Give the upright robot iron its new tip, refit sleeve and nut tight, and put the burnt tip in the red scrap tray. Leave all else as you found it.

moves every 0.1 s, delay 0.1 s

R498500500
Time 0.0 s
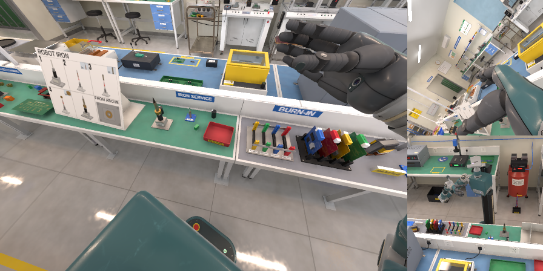C553 R537515302404489525525500597096t515488623i521606624m504606625r487607622l472604602e608590232

R498498500
R498495500e500496499
R498490499e500491498
R498486499e500486498
R498482500e500482499
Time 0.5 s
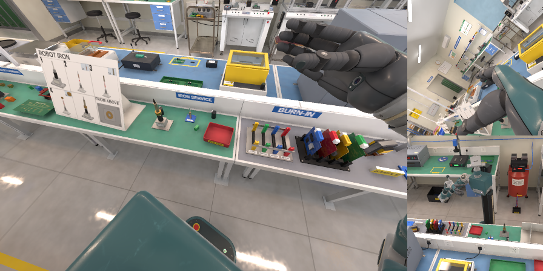C553 R537515302404489525525500597096t515488623i521606624m504606625r487607622l472604602e608590232

R498477500e500478500
R498473500e501475502
R498474499e501476501
R498478499e500479499
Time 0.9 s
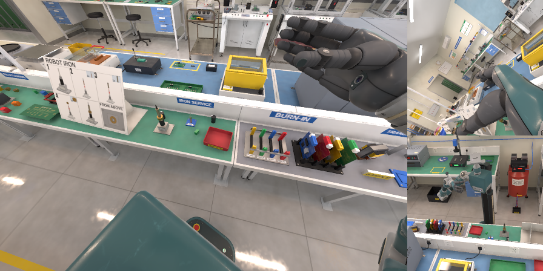C553 R537513302404489525525500597096t515488623i521606624m504606625r487607622l472604602e609588233

R498480500e500481498
R498479500e500480499
R498478500e500479499
R498478499e500479499
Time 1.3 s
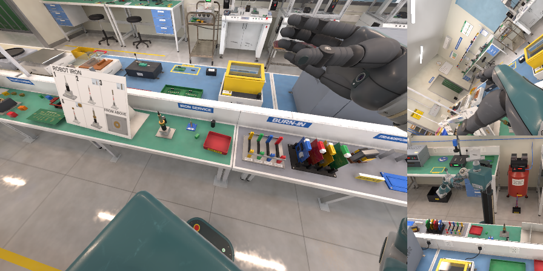C553 R537513302404489525525500597096t515488623i521606624m504606625r487607622l472604602e609587233

R498480499e500481498
R498481500e500481498
R498479500e500480499
R498479500e500480499
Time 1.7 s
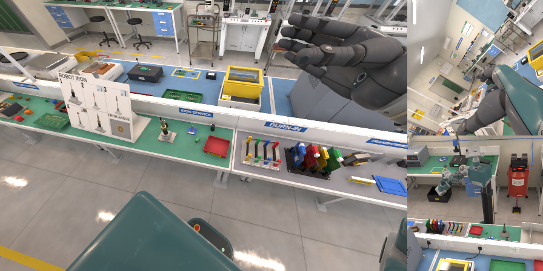C553 R537513302404489525525500597096t515488623i521606624m504606625r487607622l472604602e609588233

R498480500e500481498
R498480500e500481498
R498479499e500480499
R497480499e500481499
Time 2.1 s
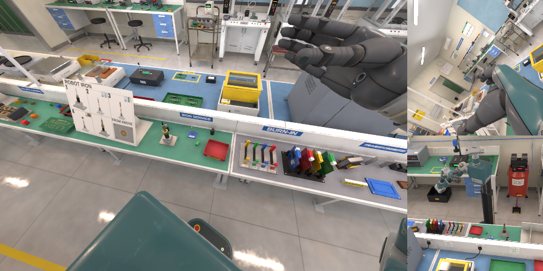C553 R537513302404489525525500597096t515488623i521606624m504606625r487607622l472604602e608588233

R497480499e500481499
R498480500e500481499
R498480500e500481498
R498479500e500480499
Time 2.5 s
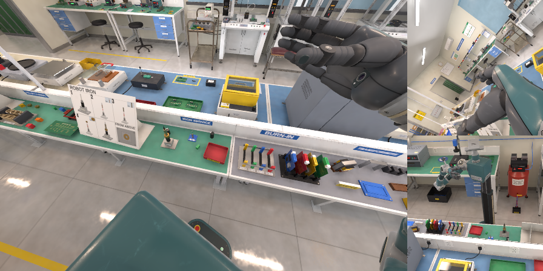C553 R537513302404489525525500597096t515488623i521606624m504606625r487607622l472604602e608587233

R498480499e500481498
R498481499e500482498
R498481500e500482498
R498482500e499483498
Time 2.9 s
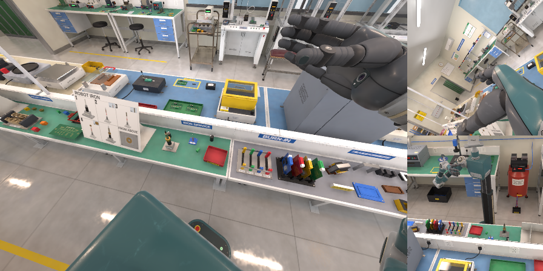C553 R537514302404489525525500597096t515488623i521606624m504606625r487607622l472604602e608587233

R497486500e498486495
R497491499e499491495
hold
hold
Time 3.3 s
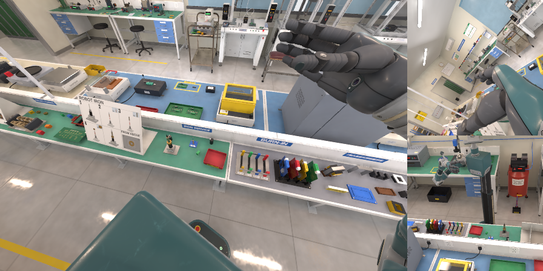C553 R537516302404489525525500597096t515488623i521606624m504606625r487607622l472604602e608590232

hold
R498498500
hold
hold
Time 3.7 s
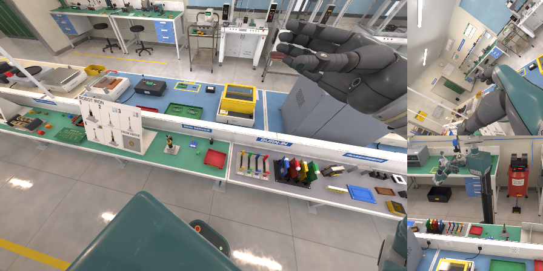C553 R537515302404489525525500597096t515488623i521606624m504606625r487607622l472604602e608590232

B499504502
B497512507
B495523513
B493533518
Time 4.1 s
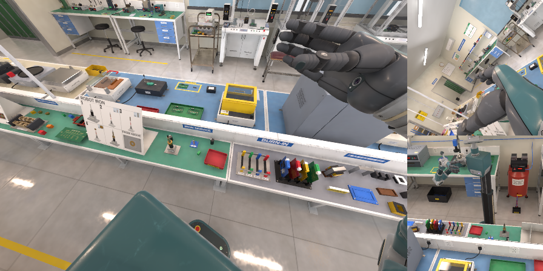C553 R536515302404489525525500597096t515488623i521606624m504606625r487607622l472604602e606590234

B490541523
B488548527
B486554531
B485559533
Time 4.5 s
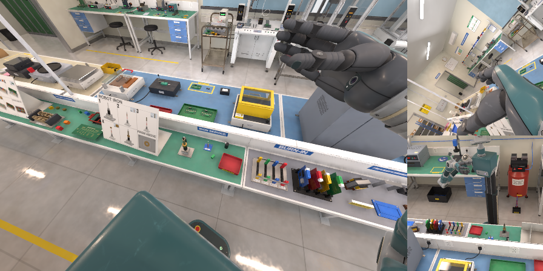C553 R536515302404489525525500597096t515488623i521606624m504606625r487607622l472604602e607589233

B484562535
B484564536
B484565537
B484565537
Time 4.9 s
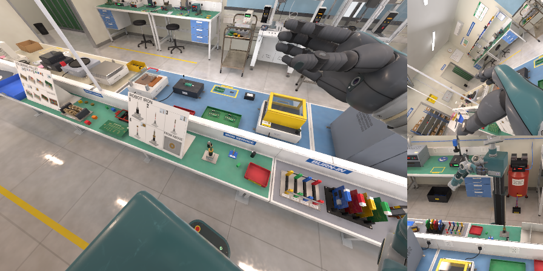C553 R536515302404489525525500597096t515488623i521606624m504606625r487607622l472604602e608590232

B484563536
B485559533
B487553530
B489547527
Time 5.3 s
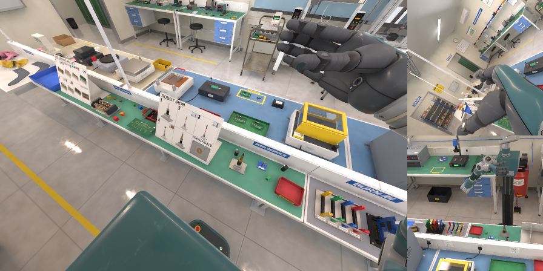C553 R537515301404489525525500597096t515488623i521606624m504606625r487607622l472604602e609590231

B490540523
B492531518
B495522512
B497513507
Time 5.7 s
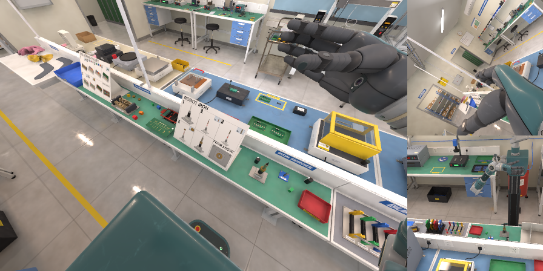C553 R537515301404489525525500597096t515488623i521606624m504606625r487607622l472604602e608590232

hold
hold
hold
hold
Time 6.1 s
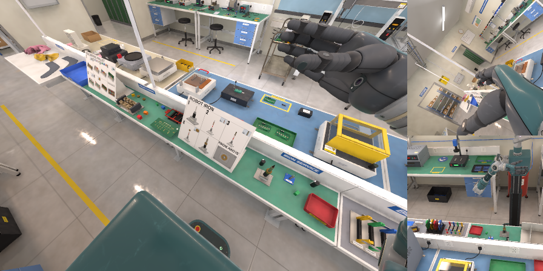C553 R537515301404489525525500597096t515488623i521606624m504606625r487607622l472604602e608590232

hold
hold
hold
hold
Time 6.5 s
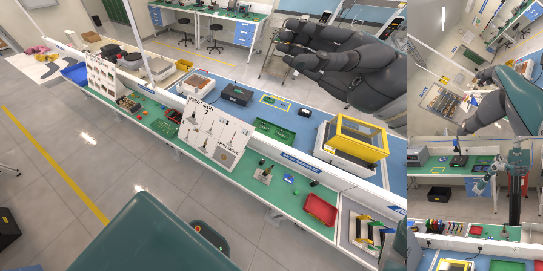C553 R537515302404489525525500597096t515488623i521606624m504606625r487607622l472604602e608590232

hold
hold
Ri501500500r500495501
Rm501500500r500472499l501485506
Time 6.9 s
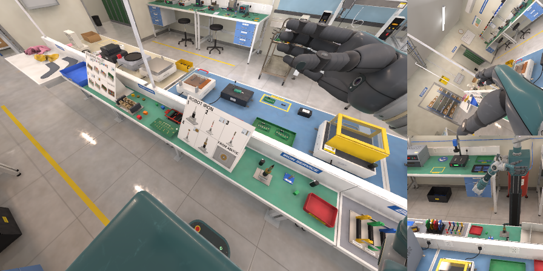C553 R537515302404489525525500597096t515488623i521606624m504606625r487607622l472604602e608590232

Ri502500500m502500500r501440477l505454502
Rr502441452l507437478
Rr505466447l506453454
Rr503492468l504481457
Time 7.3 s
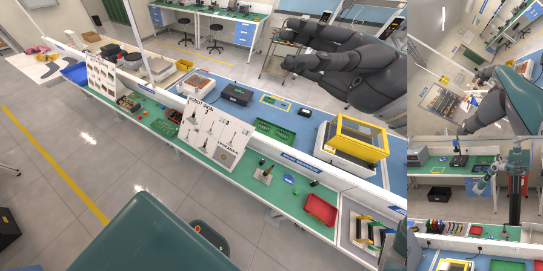C553 R537515302404489525525500597096t515488623i523606624m506606625r490540579l478540583e608590232

Rr500499492l500500479
Rr500500498l500501493
R497500500r499500497
R498503502499501499500l501500498
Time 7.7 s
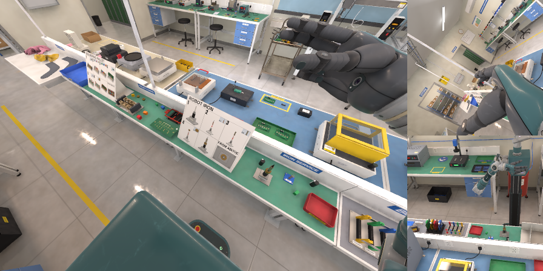C553 R537515302404489525525500597096t515488623i523606624m506606625r490540568l478539560e608590232

R501510507498503497500
R504520514497506495500e497507495
R507530519495509493500e495511495
R509538523493512491500e495512493
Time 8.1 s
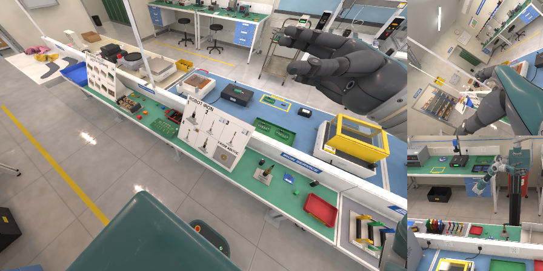C553 R539524307406497533533502594096t515488623i523606624m506606625r490540566l479539560e607592231

R513547525492514489500e495513490
R516555526490516487500e494515488
R520563524488517485500e493515487
R524568521487518484500e492516486
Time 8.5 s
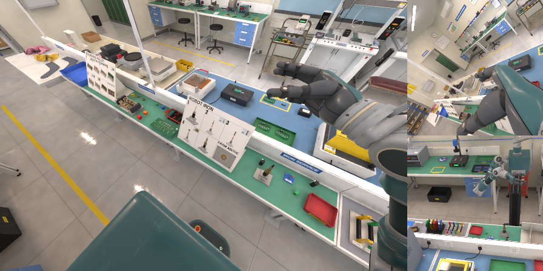C553 R547548319417520552554507584096t515488623i523606624m506606625r490540566l479539560e604598226

R527572516486520482500e491517485
R528573509485520481500e490516484
R529573502484520480500e489516483
R530571495484520480500e489516482
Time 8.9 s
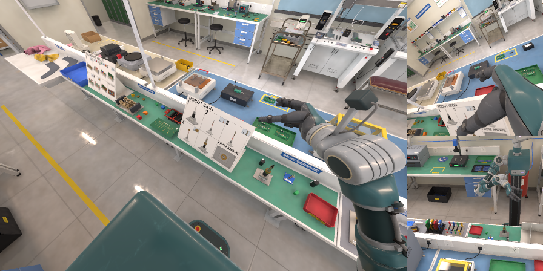C553 R559576324439548564575506566096t515488623i523606624m506606625r490540566l479539560e600606219

R529566488485519480500e489515482
R526559481485518480500e489514482
R523552477486517481500e488513482
R520545474487515482500e488511482
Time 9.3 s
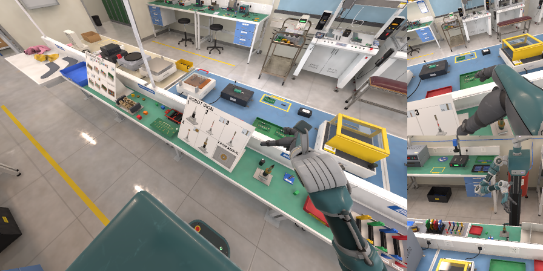C553 R574605318475574562590494544096t515488623i523606624m506606625r490540566l479539560e595612211

R517538473489514484500e490510483
R514530473491513485500e491509485
R510523475492511487500e491507487
R507517478493509489500e492505489
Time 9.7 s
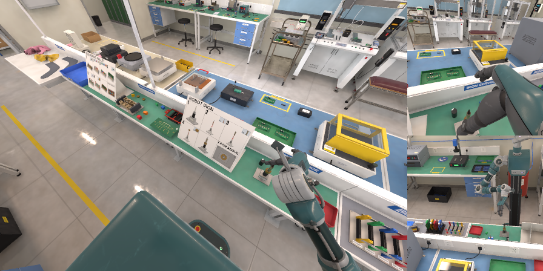C553 R582621306505585552594478528096t515488623i523606624m506606625r490540566l479539560e591616204

R504513482495507491500e494504491
R502509487496505494500e496503493
R501505492497503496500e498501496
R500501496e500500498
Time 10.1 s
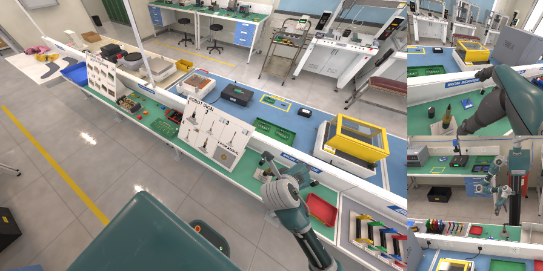C553 R585626299520588544593469521096t515488623i523606624m506606625r490540566l479539560e589617202

hold
R498499500
hold
hold
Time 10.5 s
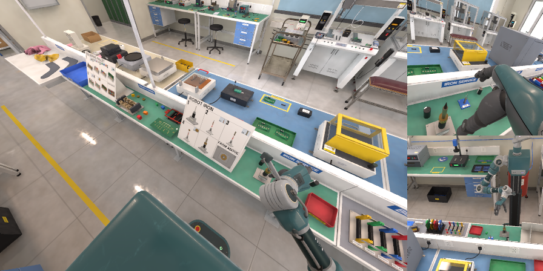C553 R585626298520588544593468521096t515488623i523606624m506606625r490540566l479539560e589617202

hold
hold
R497499499
hold
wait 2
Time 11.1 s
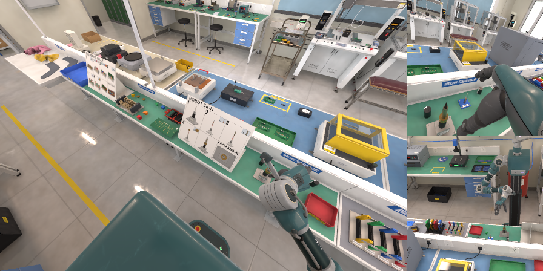C553 R585626298520588544593468521096t515488623i523606624m506606625r490540566l479539560e589617202

R499504510493499503500t500504501i500493501m500496500
R500509519486498506500t500509501i500487501m500491500
R501510525482498507500t500511501i501486501m500488500
R501511524482498507500t500513500i501488500m500488500
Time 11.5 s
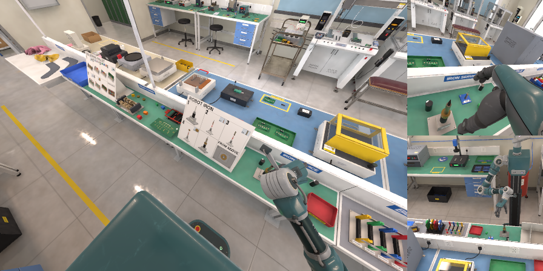C553 R586630305512596525594481528081t515498624i524592626m506596625r490540566l479539560e587618213

R501513523483499507500t500512500i500489500m500488500
R501518521484501507500t500512500i500489500m500488500
R500525517486506507500t500514500i500489500m500488500e491498532
R499531513489512506500t500512500i500494500m500488500e486501526
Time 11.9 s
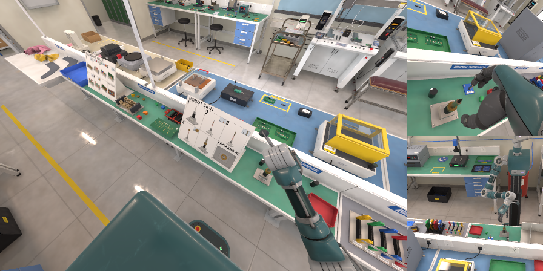C553 R586638312502600505596496527055t515511624i524580626m506583625r490540566l479539560e584617228

R499535507494516503500t500509500i500495500m500495500e482506516
R499535501499518500500t500502500i500496500m500495500e481509508
R498533498500516500500t500502500m501497500
R498529499501513500500t501510498i499494499m500493498r500501499l500500499
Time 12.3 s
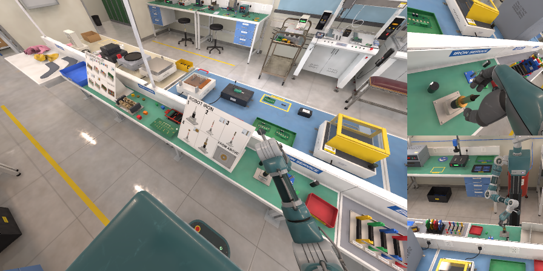C553 R586653313499600500600501503041t515519624i524574626m506575625r490540566l479539560e577620232

R499526500500508499500t500501500i500499500m500498500r500501500l500499500
R499522500500503499500t500499500i500501500l500499500
R498512500r500500501
hold
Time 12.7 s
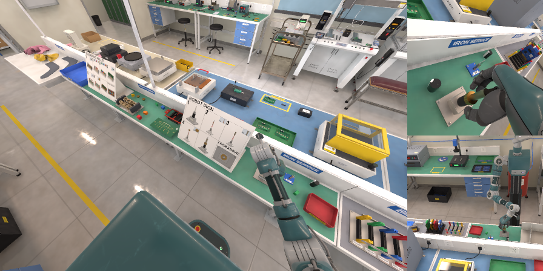C553 R586662313500600500600500496038t515520624i524573625m506573625r490540566l478538560e573622232

Rl501501500
hold
R499500500t500503500i500497500m500497500
R500500500t500508500i500491500m500492500
R501499499t500503500i500497500m500498500
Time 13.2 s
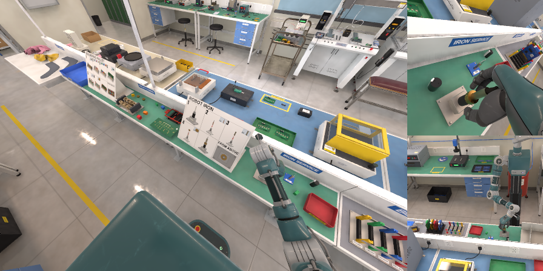C553 R586662313500600500600500496032t515523624i524570626m506570625r490540566l479539560e573622232

R501499499t500508499i500496499m500496499r500500499l500500499
Rt501519495i499491497m500491496r500500497l500500497
Rt503529490i498486496m500485495
Rt503528489i498487496m500487495r500500497
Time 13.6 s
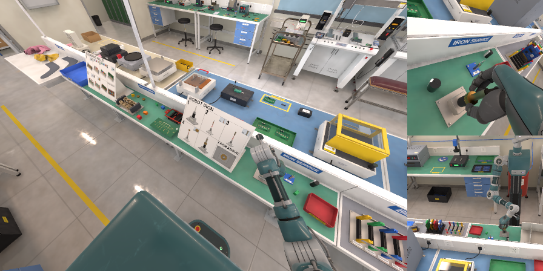C553 R587662313500600500600500496020t515530623i523565624m506565624r490540564l479539557e573622232

Ri498486496r500500497l501501498
Rt503524491i499488497m499489496l501501498
Rt504527490i498486496m499488495r500500497l501501498
Rr500500497l500500498
Rl500500498
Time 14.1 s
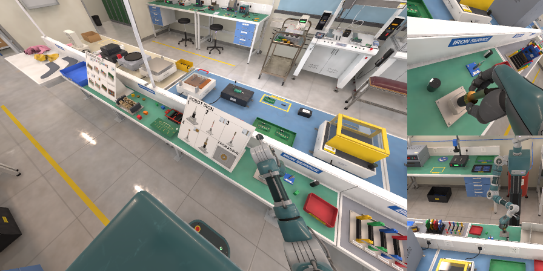C553 R587662313500600500600500496020t515530624i523565625m506564624r490540560l479540554e573622232

Rt504527489r500501497l500500498
hold
R499499500500496500500l500501498
R500499500500477500500
R500500500501456500500r500501499e535490466
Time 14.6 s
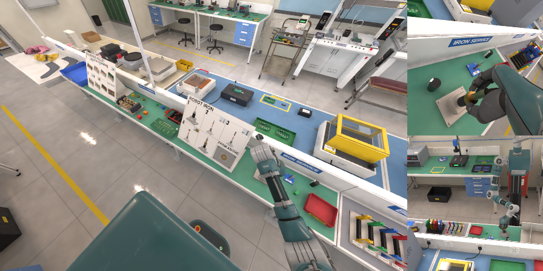C553 R587662313500600500600500502020t515530623i523565625m506564624r490541557l478541552e576622229

R500500500501445500500
R499500501500443500500
R498500502500443500500t499527489m500490496r499501499e543471468
R497500502501443500500t494527489i499486495m501492497
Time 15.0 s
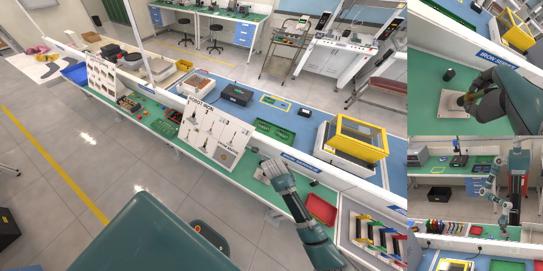C553 R587662314500600499569501572018t522530623i523565625m505562623r490542556l478541551e594613215

R497500501501444501500
R496501501501446501500e538455498
R496501501501453501500e536450510
R498501500500461501500t502527490i498489497m500488496r500501500e527455517
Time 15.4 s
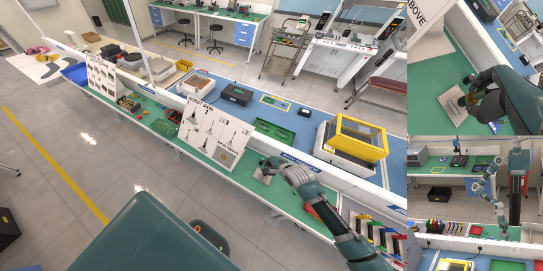C553 R587662314501600499497501600019t514530623i524563624m506564624r490542556l478541551e609595214

R498501500500465501500
R498501500500466501500
R498501500500465500500
R498501500500464500500
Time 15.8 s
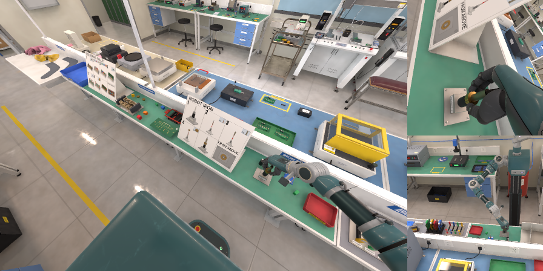C553 R587662314501600499442501582019t514529623i524563625m506564625r490543556l478541551e613587220

R497501500500461501500t503528489i498489496m499489495
R497501500500454501500
R497501500500448501500
R497501500500444500500e480497554
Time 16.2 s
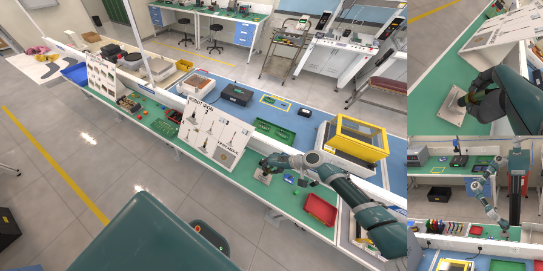C553 R587662314501600500408501539019t515530623i524564625m505563624r490543556l478541551e608589234

R497501500500443500500
R497501500499443500500
R497501499499443500500e469489553
R497500499499442500500
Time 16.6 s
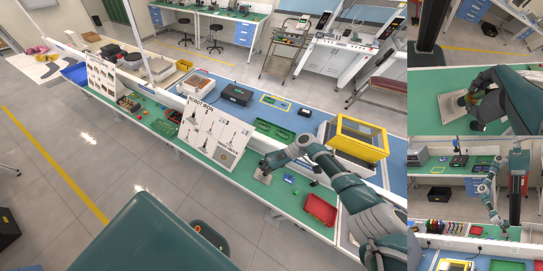C553 R587662314500600501413500450019t516530623i524564625m505563624r490543556l478541551e597585255

R498500499499442500500
R498500499499443499500e477492527
R498500499500450499500
R499500498499471500500
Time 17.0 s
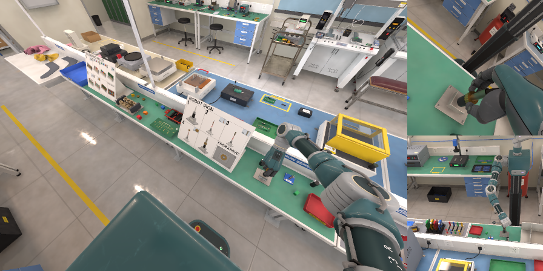C553 R587662314500600501476501403019t516530623i524564625m505564624r490543556l478541551e590581265

R499500498499490500500t501526490i497487496
hold
hold
Rt500518494i499491497m500493497
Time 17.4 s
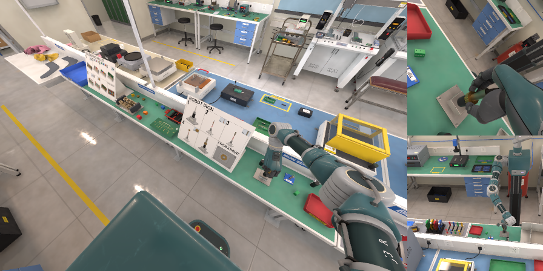C553 R587662313499600500484500401019t516530623i523564625m505564624r490543556l478541551e589581266

R499501499500505499500t500504499i500498499m500498499
R499501499500525499500t500499500i500501500m500501500
R499501499500545500500t500499500i500502500m500501500e506506491
R499501499500554500500t500499500i500502500m500502500
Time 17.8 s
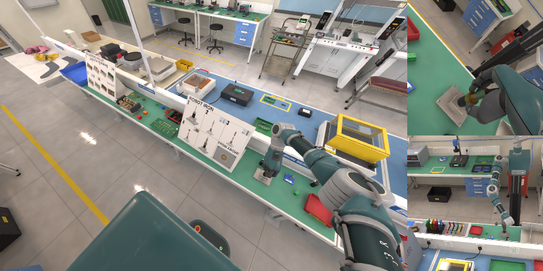C553 R587662313500600500444500417024t515527624i524566625m505566624r490543556l478541551e591582264

R499500499500556500500t501499500i500502500m500502500
R498499499500557500500t501497500i500503500m500503500e527509462
R498499499500558500500i500501500m500502500
R498499499501557501500t500497500r500499502l500499501e529506449
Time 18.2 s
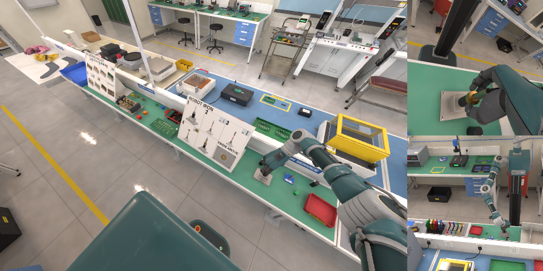C553 R587662313501600499403501476028t516525624i524569625m505569624r490543556l478541551e601586249

R498499499501557501500i500501500m501501500r500498503l500499503
R498498500501557500500t499499501m501501501r500497505
R497498500501556500500r500499506l501499505e518498452
R498498500501549501500i500501501m500501501r500500504
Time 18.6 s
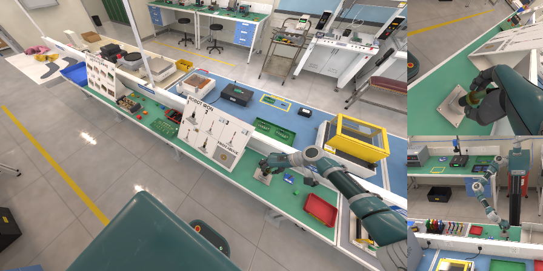C553 R587662313501600499416501555031t515523624i524570625m506570625r490540561l478540554e611587227

R498499500501541501500r500501503l500500503
R498499500500536500500r500500502l500500502
R497499500500534500500r500500502l500499502e500506481
R496499500501534500500l501499502e492522479
